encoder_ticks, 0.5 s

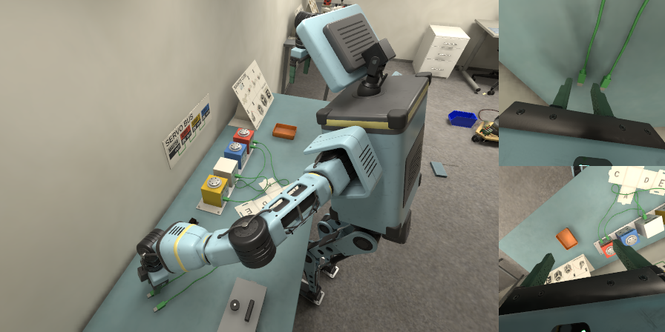R joints 127 33 -69 102 -67 115 -103, 405 -150 438, 0 0 -100, 0 100 0, 110. L joints 70 83 -74 64 82 -59 61, 366 763 50, 6 26 -96, -97 24 1, 36. Torso joints 463. Base. Camera -89 833 914, 45 -57 -69, -79 -62 0
3496,2425,1262,3214,1290,3360,881,110,2847,2997,1200,2778,2981,1372,2745,36,463,0,0,2048

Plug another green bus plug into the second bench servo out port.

3496,2425,1261,3214,1290,3360,881,110,2815,2966,1192,2737,2992,1414,2738,0,463,0,0,2048
